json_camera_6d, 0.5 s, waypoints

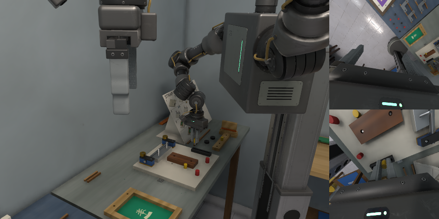R 151 151 1300, -2 94 34, -73 -25 64, 15. L -57 -27 395, -2 93 35, -2 -36 93, 110. Base. Camera 703, 2 -93 -36
{"right": {"position": [0.151, 0.151, 1.300], "rotation": [-0.684, 0.239, -0.689, -0.729, -0.247, 0.638], "gripper": 0.015}, "left": {"position": [-0.057, -0.027, 0.395], "rotation": [-1.000, -0.008, -0.026, -0.021, -0.355, 0.935], "gripper": 0.110}, "base": [0.000, 0.000, 0.000]}

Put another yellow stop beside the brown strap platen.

{"right": {"position": [0.050, 0.191, 1.230], "rotation": [-0.528, 0.295, -0.796, -0.849, -0.203, 0.488], "gripper": 0.000}, "left": {"position": [-0.057, -0.027, 0.394], "rotation": [-1.000, -0.008, -0.026, -0.021, -0.357, 0.934], "gripper": 0.110}, "base": [0.000, 0.000, 0.000]}
